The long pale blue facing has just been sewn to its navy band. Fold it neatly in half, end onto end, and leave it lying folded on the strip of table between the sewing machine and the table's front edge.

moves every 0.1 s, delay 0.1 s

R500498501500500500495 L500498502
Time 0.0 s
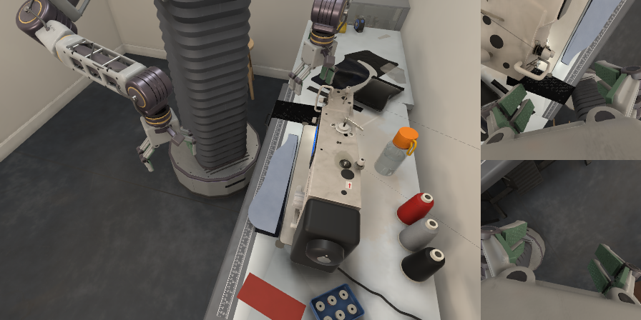C550 R457638373501600500413500451112e375573433 L561622437500600500413500451112e598562531

R507497506499498499500 L500494507500498500500
R517496513498495498486 L499486515500495500492
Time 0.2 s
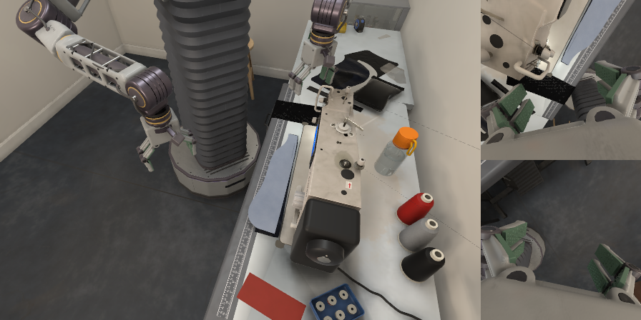C550 R457638373501600500413501451110e375573433 L561622437500600500413500451112e598562531

R529495521497492496500 L499480525499491500500
R538493527496490495490 L499478533499488499468
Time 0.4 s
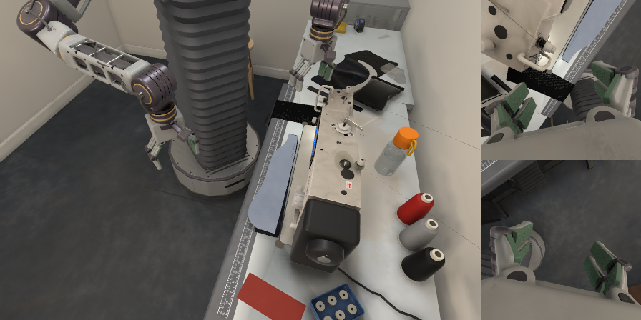C550 R462637376503600498415501447097e376574434 L561618440500600500415500447103e599561533

R545492531495489494500 L499480537500484499500
R547491531494488494489 L498485538500479500460
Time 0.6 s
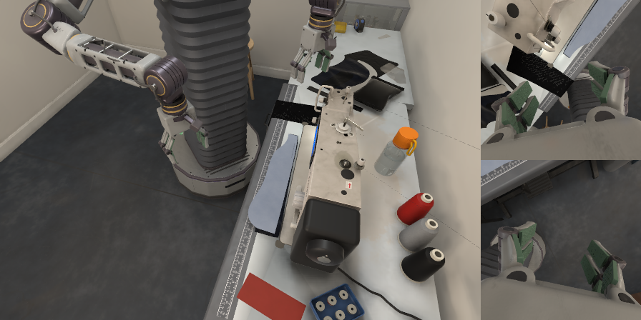C550 R470636382507600496420503441089e377575434 L560614447501600499421500439089e601560538

R547492531495487494500 L498490539500476500463
R547492531495487493489 L497492539500475499460
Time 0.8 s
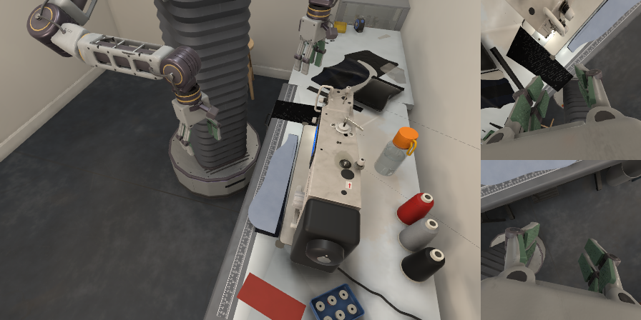C550 R480635389512599492425504434079e380577434 L560611455501600499432500427050e604559544

R547492531495488493500e520508497 L497492538500475499472
R546492531495488493490 L497491538499476499466e507491528
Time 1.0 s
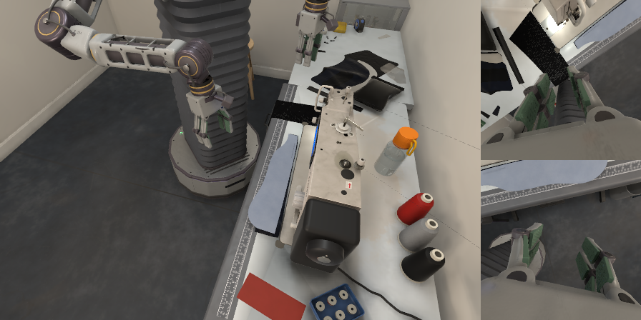C550 R490633395517598490432505427070e383579434 L559610463502600499446500416026e605559551

R547492532495487493500 L498493533500479499500
R546492532495487494490 L498494525500484500500
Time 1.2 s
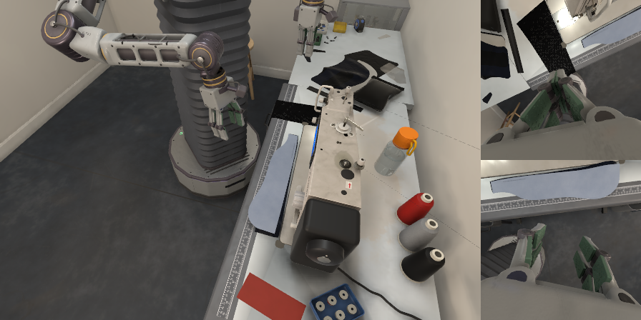C550 R499632402523597488439505421062e387581433 L559608471503600498461500408000e607557557

R546492531495488494500 L498497515500490500500
R546492530495488493493 L499497507
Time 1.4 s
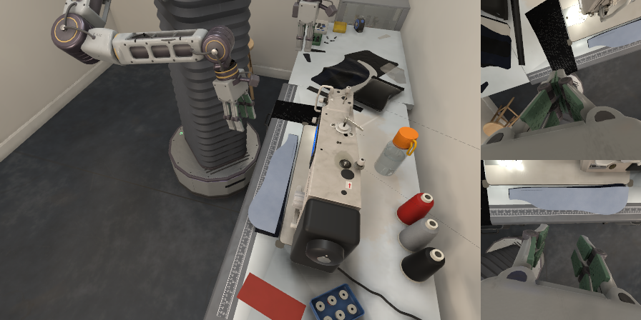C550 R509630409528595487447504415052e393583433 L558607475503600498471499404000e607556562

R546492530495488493500
R545492529495489494500
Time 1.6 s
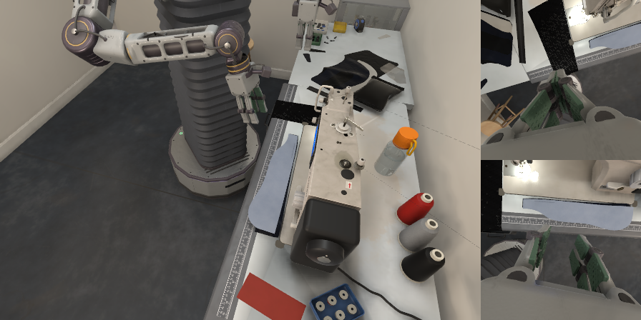C550 R519629415534593487455504411047e398585434 L558607476504600498473499404000e608556563

R544493527496491495500 L499499500
R543493526497493496500
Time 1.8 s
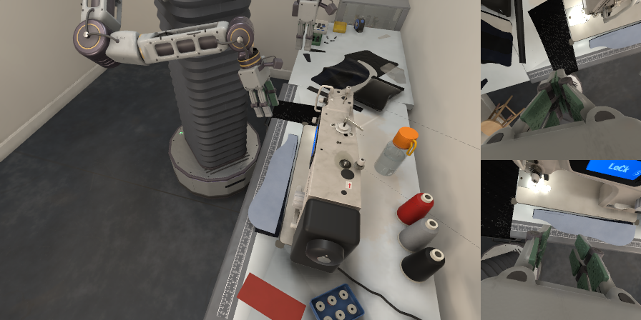C550 R529628421538591486462502408047e405587434 L558607476504600499473500404000e608555563

R543492525498494497500e538501501
R542493524498495497500e538499502
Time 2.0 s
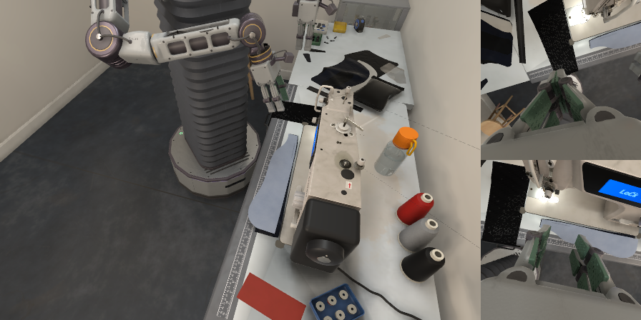C550 R538627426541590486466501406047e412588435 L558607476504600499473500404000e608556563

R537494521498495497500
R530494518498496497500
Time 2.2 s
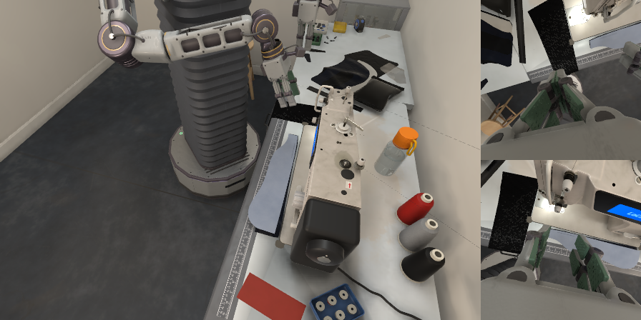C550 R547626431543589487470501405047e420588435 L558607476504600499473500404000e608556563

R518495511
R507497505500499499500
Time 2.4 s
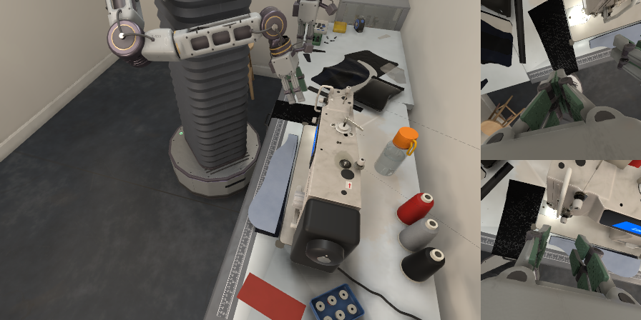C550 R553625435545589487472500404047e426588436 L559607476504600499473500404000e608556563

hold
hold
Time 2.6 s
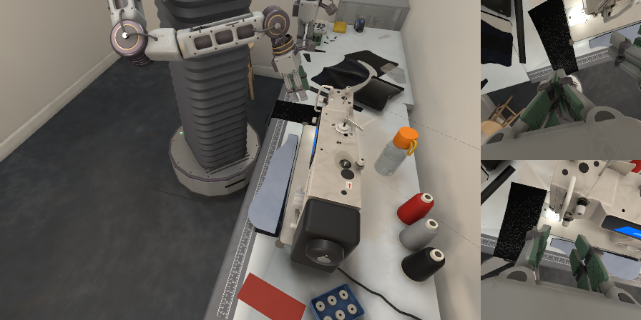C550 R554625435545588487473500404047e428588437 L558607476504600499473500404000e608556563

hold
hold
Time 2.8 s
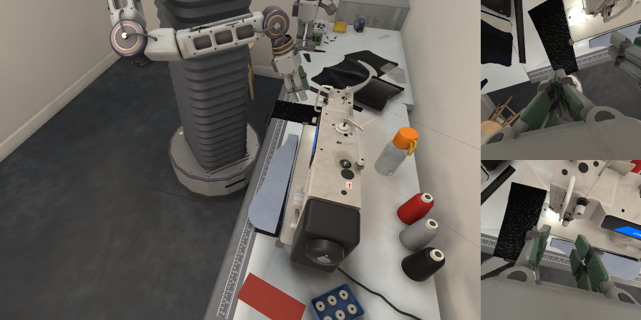C550 R554625435545588487473500404047e428588437 L558607476504600499473500404000e607556563

L499498501
R498497501 L498497501
R497497501 L498497501
hold
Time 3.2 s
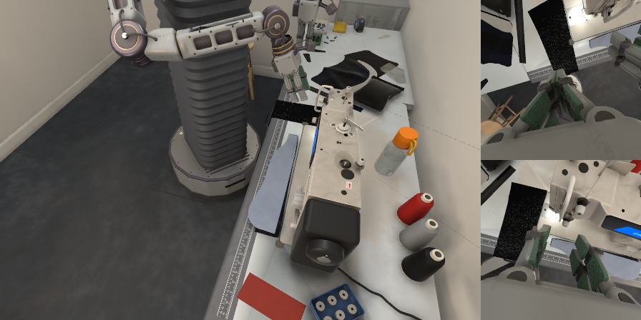C550 R554625435545588487473500404047e428588437 L558607476504600499473500404000e608556563

hold
hold
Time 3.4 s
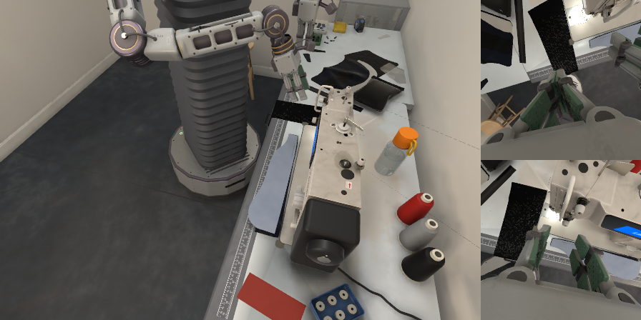C550 R554624435545588487473500404047e428588437 L558607476504600499473500404000e608556563

R499499501 L499499501
R499502501e502503500 L499503501e500504498
R499509501e501509500 L498509501e500511498
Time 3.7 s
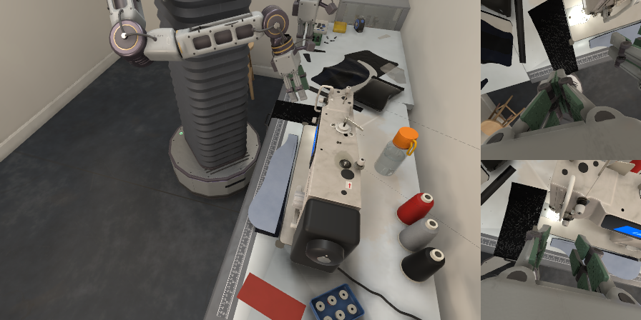C550 R554624435545588487473500404047e428588437 L558607476504600499473500404000e608555563

R498516500e501517500 L498516500e500519497
R498521500e501522500 L499520500e500523498
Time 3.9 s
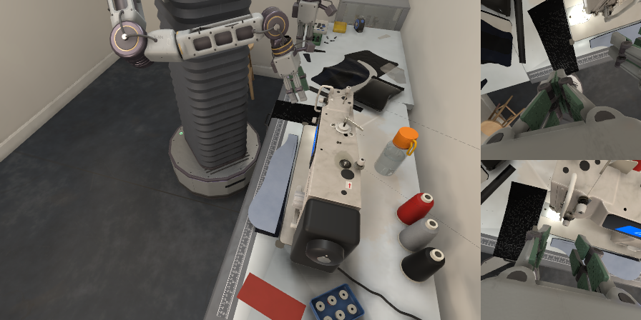C550 R554626435545588487473500404047e428589437 L558609476504600499473500404000e608557563

R499526500e501525501 L499525500e499526498
R499525501e501524501 L499525501e499525499
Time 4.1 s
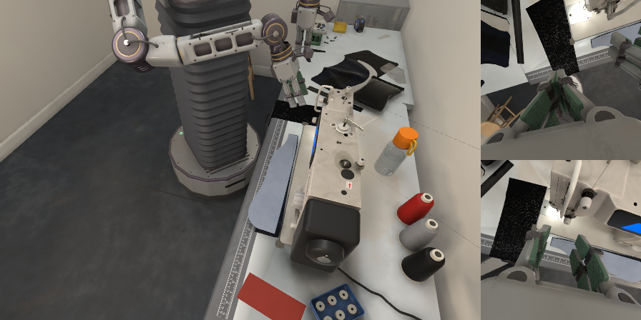C550 R554631435545588487473500404047e428594437 L558614476504600499473500404000e607562563

R499521501e501522500 L498522501e500523498
R498520500e501522500 L498521501e500523498
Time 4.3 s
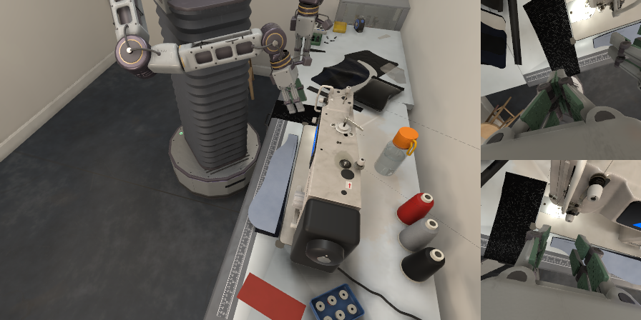C550 R554637435545588487473500404047e428599437 L558620476504600499473500404000e607567563

R498521500e501522500 L498520500e500524498
R499520500e501522500 L499520500e500523498
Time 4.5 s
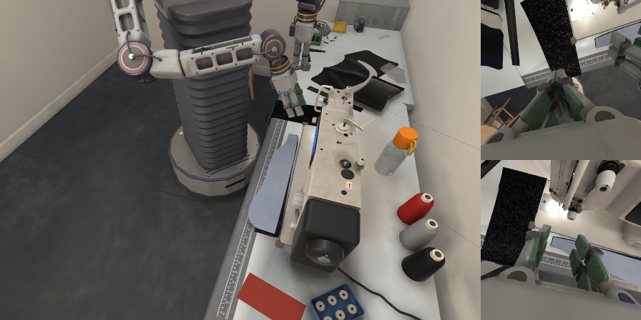C550 R554642435545588487473500404047e428604437 L558625476504600499473500404000e607572563

R499520500e502522500 L499521500e500523498
R499520500e502522500 L499520501e500523498
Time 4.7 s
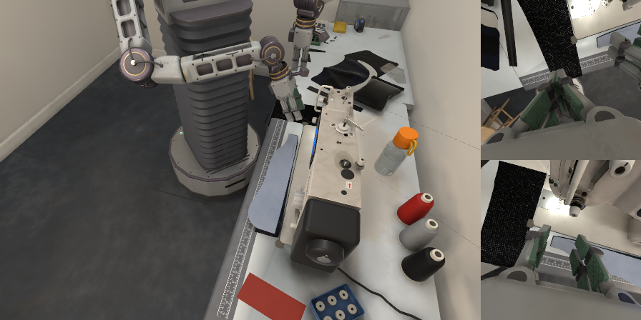C550 R554647435545588487473500404047e428608437 L558629476504600499473500404000e607576563

R499520501e501522500 L499520501e500523498
R499520501e501522500 L499520501e500523498
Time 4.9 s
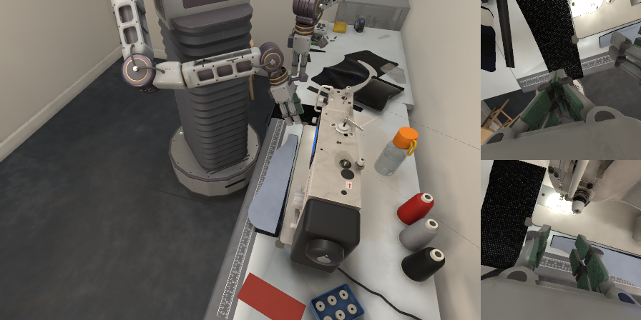C550 R554652435545588487473500404047e428613437 L558634476504600499473500404000e607581563

R498520501e501522500 L499521500e500523498
R498517500e501521500 L499517500e500522497
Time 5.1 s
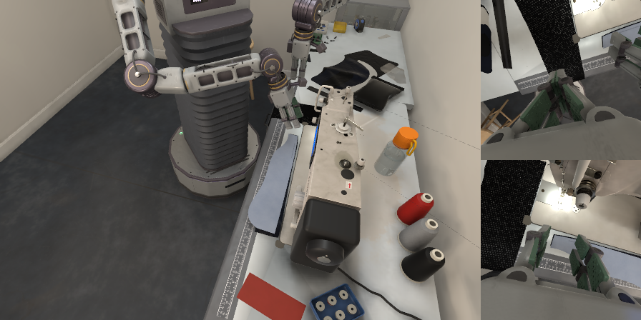C550 R554656435545588487473500404047e428618437 L558639476504600499473500404000e607586563

R499512500e502518499 L498512500e500519497
R499506500e502510499 L498505501e500512498
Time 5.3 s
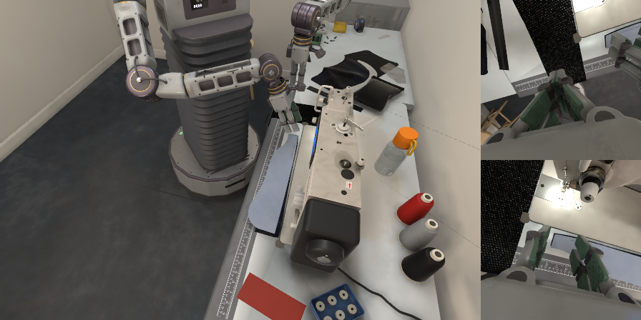C550 R553660435545588487473500404047e428623437 L558643476504600499473500404000e607590563

hold
hold
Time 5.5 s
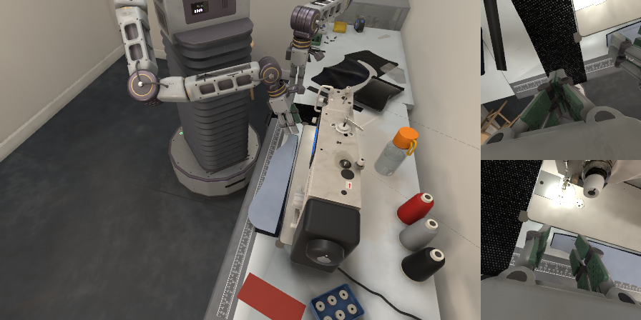C550 R554662435545588487473500404047e428625437 L558645476503600499473500404000e608593563

hold
R499500501
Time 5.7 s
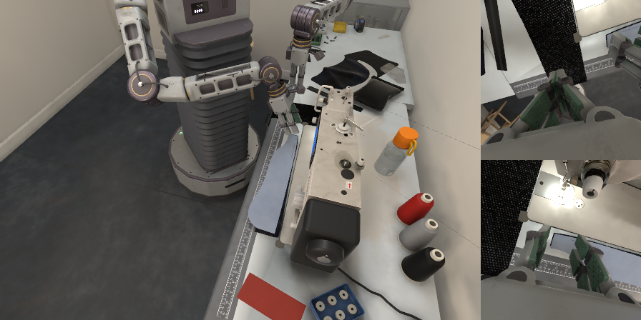C550 R554662435545588487473500404047e428625436 L558644476504600498473500404000e608593563

R499500501500500500475
R503502499
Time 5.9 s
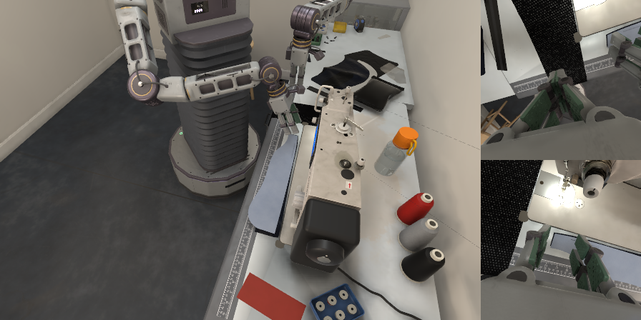C550 R554662435545588487473500404047e428625437 L558644476504600499473500404000e608593563

R508506498
R512509497
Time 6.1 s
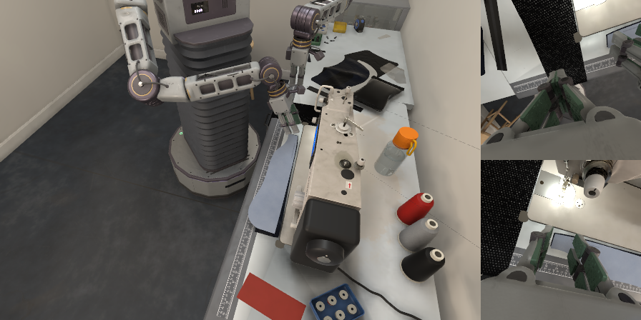C550 R554663435545588487473500404030e428625437 L558644476504600499473500404000e608593563

R512511496
R509510497
